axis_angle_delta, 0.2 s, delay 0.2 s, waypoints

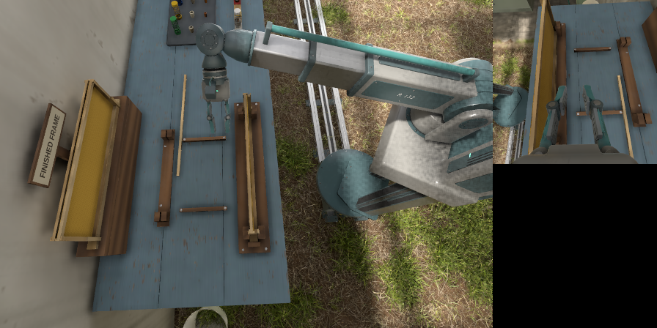R 632 355 183, -32 59 -74, 88 48 1, 28. Base. Camera 408 602 792, 16 -28 -95, -90 -45 -2

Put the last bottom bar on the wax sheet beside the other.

position: 10.4 -2.3 -4.3; rotation: -0.76 -0.58 0.30 0.5
base: 0.0 0.0 0.0
